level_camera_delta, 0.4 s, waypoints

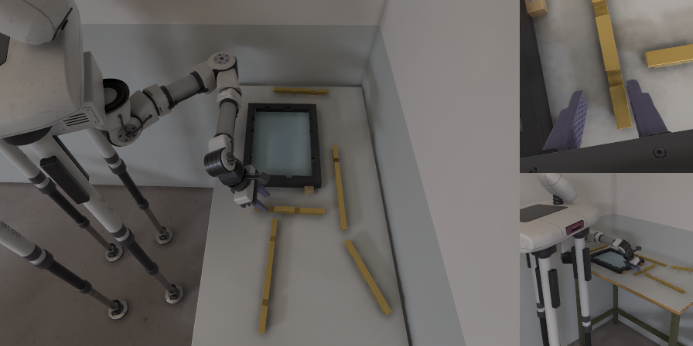R -5 902 514, 52 86 -4, -7 0 -100, 42. Base. Camera 1789, -2 82 57, 100 2 0

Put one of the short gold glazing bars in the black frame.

R510491498500500498500 B500500500
